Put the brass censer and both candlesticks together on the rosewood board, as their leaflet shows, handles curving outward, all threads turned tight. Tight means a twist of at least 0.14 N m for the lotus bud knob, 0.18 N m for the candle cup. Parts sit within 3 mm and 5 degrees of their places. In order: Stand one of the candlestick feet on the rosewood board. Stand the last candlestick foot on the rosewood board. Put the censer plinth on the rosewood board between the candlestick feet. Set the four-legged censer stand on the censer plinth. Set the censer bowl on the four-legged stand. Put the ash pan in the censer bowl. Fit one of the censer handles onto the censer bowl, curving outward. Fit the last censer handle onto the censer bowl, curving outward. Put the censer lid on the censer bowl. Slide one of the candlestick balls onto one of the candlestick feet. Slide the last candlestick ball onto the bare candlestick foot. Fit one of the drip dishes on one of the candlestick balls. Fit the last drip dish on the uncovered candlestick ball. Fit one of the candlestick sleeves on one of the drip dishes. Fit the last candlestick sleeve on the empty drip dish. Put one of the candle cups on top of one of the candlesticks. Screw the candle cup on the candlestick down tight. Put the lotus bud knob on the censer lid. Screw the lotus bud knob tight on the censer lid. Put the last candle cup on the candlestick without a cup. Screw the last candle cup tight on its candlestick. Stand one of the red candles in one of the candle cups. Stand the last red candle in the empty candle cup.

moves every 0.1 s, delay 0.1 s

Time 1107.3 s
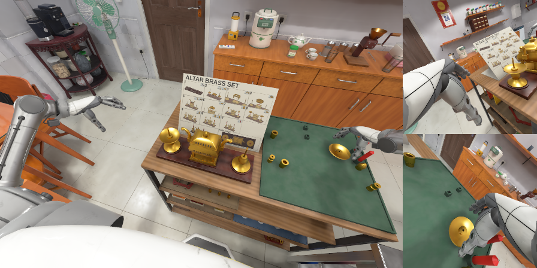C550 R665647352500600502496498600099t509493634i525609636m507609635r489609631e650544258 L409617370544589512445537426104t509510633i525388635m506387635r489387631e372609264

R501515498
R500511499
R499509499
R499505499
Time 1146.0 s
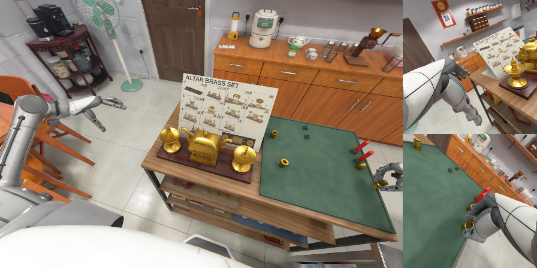C550 R674645309500600500514500599014t516533634i526562635m507564635r489545561e657544214 L409617370544589512445537426104t509510633i525388635m506387635r489387631e372609264

R500494499t500515495i499493498m499492496r500501499
R499497499t500514495
Rt500516495i498492497m500490496
Rt500515496
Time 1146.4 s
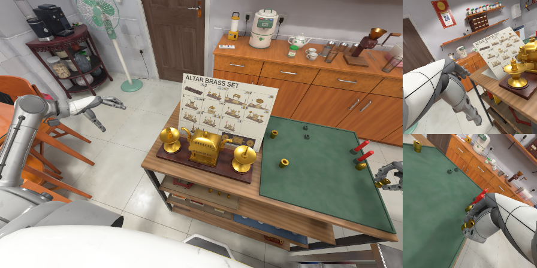C550 R674643309500600500514500599013t516534633i526562635m506564635r489546560e657541214 L409617370544589512445537426104t509510633i525388635m506387635r489387631e372609264

Rt500515496m500491497
Rt500516496
Rt500516495
Rt500516495
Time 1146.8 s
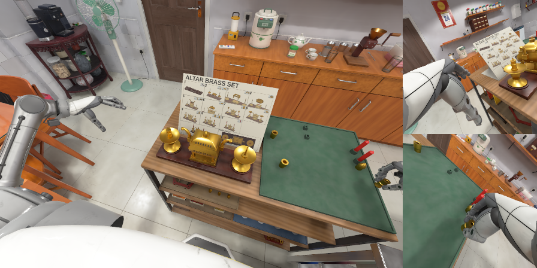C550 R674643309500600500514500599013t516533634i526562635m507564635r489546560e657541214 L409617370544589512445537426104t509510633i525388635m506387635r489387631e372609264

R494497500t500516495
R484495502501499500500t500516495
R471492505501498500500t500516495
R459489507500498500500t499516495m499491496e500501498
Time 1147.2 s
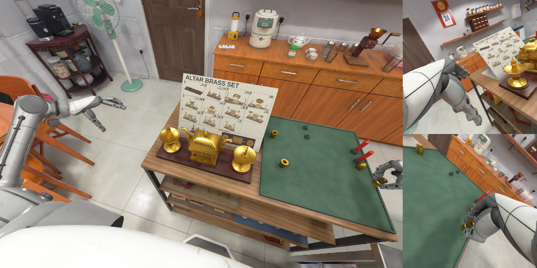C550 R670642310500600500513500599013t516533634i526562635m507564635r489546560e657542213 L409617370544589512444537426104t509510633i525388635m506387635r489387631e372609264

R451486509500498500500t499516495e500499502
R448485509500498500500t499516495i499493498
R446485509500498500500t499516495
R446486509500497501500t499516495
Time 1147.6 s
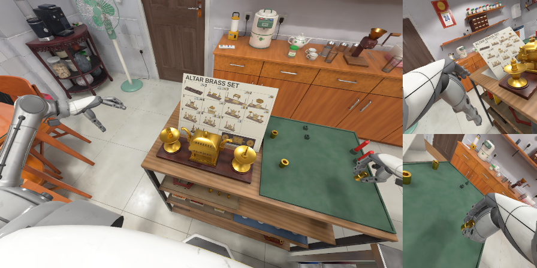C550 R649636314501600500511500599013t516533634i526562635m506563635r489546560e657542212 L410617370544589512445537426104t509510633i525388635m506387635r489387631e372609264

R447486510t499516495
R448486510500498501500t499516495
R447485510501497500500t499516495
R447485509t499516495
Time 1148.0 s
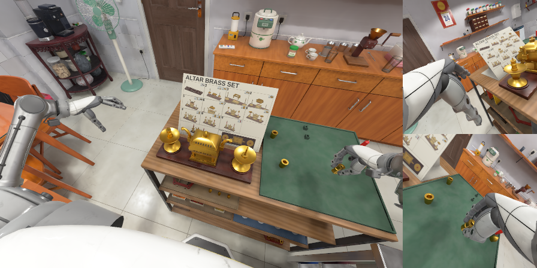C550 R627630319500600500507500600013t516533634i526562635m506563635r489546560e657545217 L410617370544589512444537426104t509510633i525388635m506387635r489387631e372609264

R448485509500498500500t498515495e500512527 Le500500501
R448486509500497501500t498515495e498513533
R447486509t498515495e497514535
R447486509500498500500t498515495e494519540
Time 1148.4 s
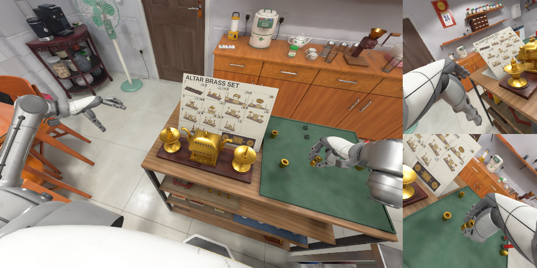C550 R602624324500600501504499600013t516534634i526562635m506563635r489546560e657552231 L410617370544589512444537426104t509510633i525388635m506387635r489387631e372609264

R447485509500497500500t498515495e491518544
R447485509t498515495e489517546
R448486509500498500500t498515495m500491495e485514550
R448486509500497500500t498515495
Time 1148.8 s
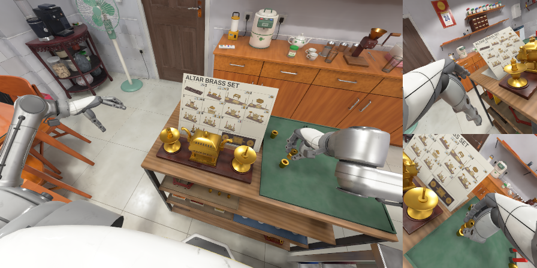C550 R582618328500600501501499600013t516534634i526562635m506563635r489546560e654558245 L410617370544589512445537426104t509510633i525388635m506387635r489387631e372609264

R448485509500497500500t498515496
R447485509500497500500t498516495m500491496
R450486509t497516495
R455488508500498501500t497516495e469503545
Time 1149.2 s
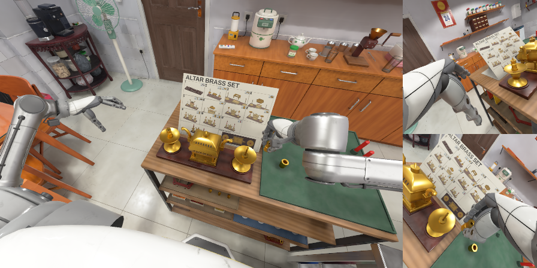C550 R557612332501600501497499600013t516533634i526561635m506563635r489546560e641564273 L410617370544589512444537426104t509510633i525388635m506387635r489387631e372609264

R466493505t497516495e476502532
R480502502501499500500t497516495e485505518
R491506500t497516495e492507508
R498505499t497516495
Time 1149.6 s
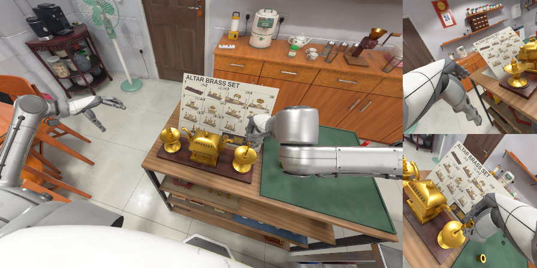C550 R547612334500600501496499600013t516533634i526561635m506563635r489546560e635565282 L410617370544589512445537426104t509510633i525388635m506387635r489387631e373609263

R501502499t497516495
Rt497516495
Rt497516495
Rt497516495
Rt497516495
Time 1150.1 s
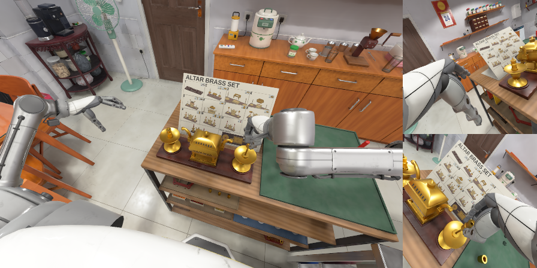C550 R547613335500600502496498600013t516533634i526561635m506563635r489546560e634567282 L410617370544589512445537426104t509510633i525388635m506387635r489387631e372609264

Rt497516495
Rt496516495
Rt496516495
Rt496516495
Rt496516495
Rt496516495
R502500498t496516495i498494498
Rt496516495
R501499498t496516495
Rt496516495
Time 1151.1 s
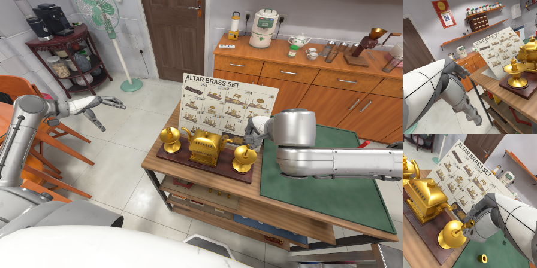C550 R547613334500600502496498600013t516533634i526562635m506563635r489546560e634567282 L410617370544589512445537426104t509510633i525388635m506387635r489387631e372609264

Rt496516495
Rt496516495
R500502499499501500500t495516495
R500505500t495516495
R500506500t495516495
R500506500t495516495
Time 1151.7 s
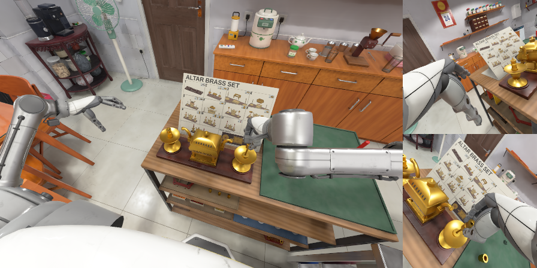C550 R547615335500600501496499600013t516533634i526562635m506563635r489546560e633568282 L410617370544589512445537426104t509510633i525388635m506387635r489387631e372609264

R500506499t495516495
R501507498t495516495
R501513498t495516495
R500518498t495516495
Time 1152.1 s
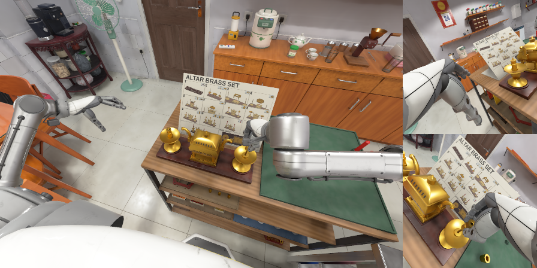C550 R547618335500600501496499600013t516533634i526562635m506563635r489546560e633570282 L410617370544589512445537426104t509510633i525388635m506387635r489387631e372609264

R500519498t495516495
R501518498t494515495
R501513498t494515495
R501508499t494515495
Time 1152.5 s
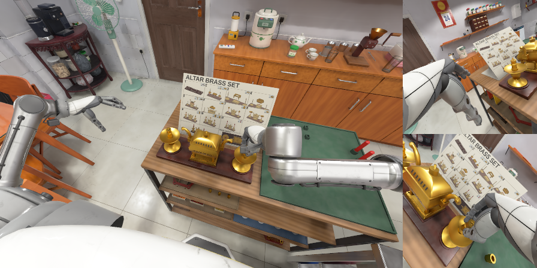C550 R547626335500600500496500600013t516533634i526562635m506563635r489546560e632576280 L410617370544589512445537426104t509510633i525388635m506387635r489387631e372609264

R501505499t494515495
R501503498t494515495
R500501498t494516495
Rt494515495
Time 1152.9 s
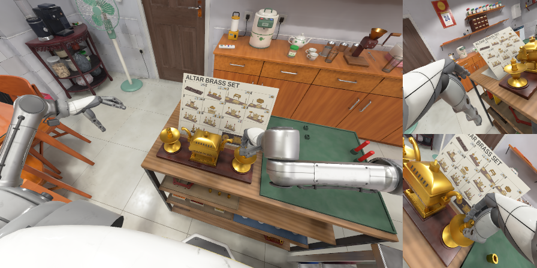C550 R547628335500600501496499600013t516533634i526562635m506563635r489546560e632578279 L410617370544589512445537426104t509510633i525388635m506387635r489387631e372609264

Rt494515495
Rt494515495
Rt494515495
Rt494515495
Rt495512496i499495498m500493497
Rt498504499i500498499m500498499
Rt500499500i500501500m500501500
hold
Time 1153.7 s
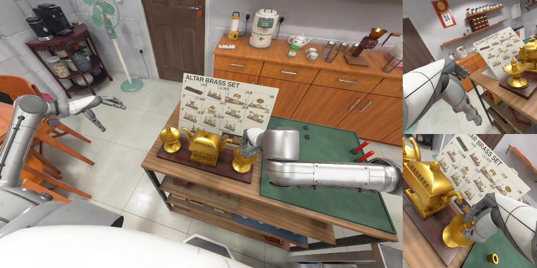C550 R547628335500600501496499600014t516532634i526562635m506564635r489546560e632578279 L410617370544589512445537426104t509510633i525388635m506387635r489387631e372609264

Rt500499500i500501500m500501500
Ri500501500
Rt500497500i500503500m500503500
Rt499494500i500509500m500509500r500499503
Ri499510500m500509500r500499506
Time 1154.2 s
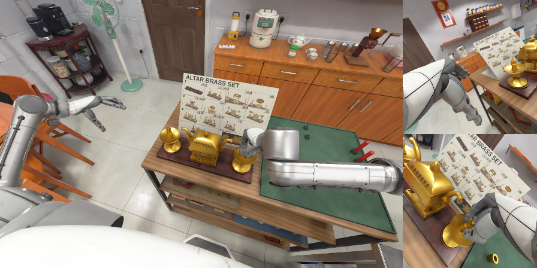C550 R547628335500600501496499600020t515530634i526565635m506567635r489546560e632578279 L410617370544589512445537426104t509510633i525388635m506387635r489387631e372609264

R501499499t500498500i500507500m500505500r500499506
R501498499r500499506
R501493499t500502500r500499505
R501487499r500499504e501488504
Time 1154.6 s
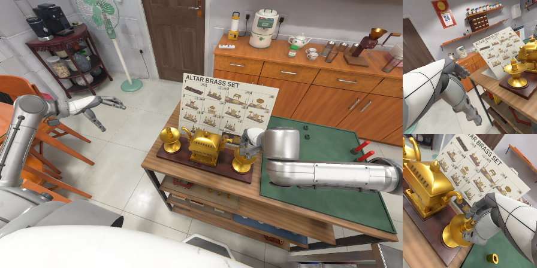C550 R547628335500600501496499600031t515526634i526574635m506574635r489545568e632578279 L410617370544589512445537426104t509510633i525388635m506387635r489387631e372609264

R501480499
R501475499
R500478498
R500484499
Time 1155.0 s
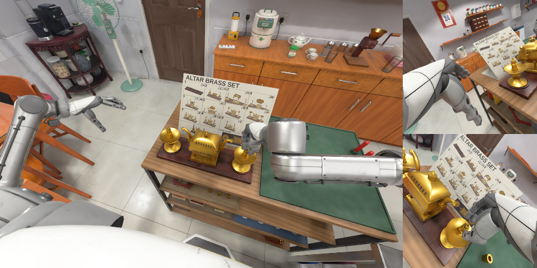C550 R547620335500600501496499600030t515528634i526574635m506574635r489544571e633573281 L410618370544589512445538426104t509510633i525388635m506387635r489387631e372609264

R500491499
R501495499
hold
hold
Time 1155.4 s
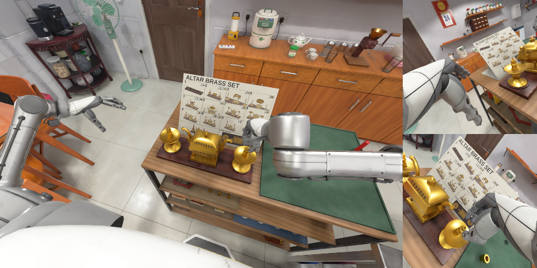C550 R547616335500600501496499600030t515528634i526574635m506574635r489544571e633570282 L410618370544589512445537426104t509510633i525388635m506387635r489387631e372609264

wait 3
R512499499500494501500t499496500i500504500m500504500
R524500499500488501500t499494500i500506500m500506500
R533500498500484500500
R536501498500482500500e530475462
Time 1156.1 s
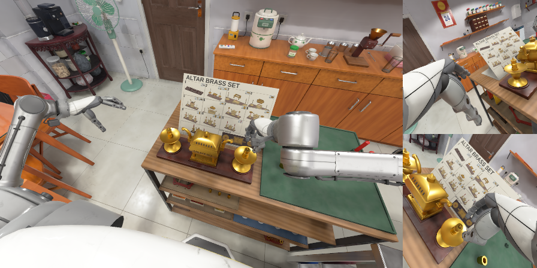C550 R551617335500600500488500599036t514525634i526577635m506577635r489544571e639567276 L410618370544589512445538426104t509510633i525388635m506387635r489387631e373609263

R537501499500481501500
R537501499500480501500
R538501499500480500500
R538501499500481500500
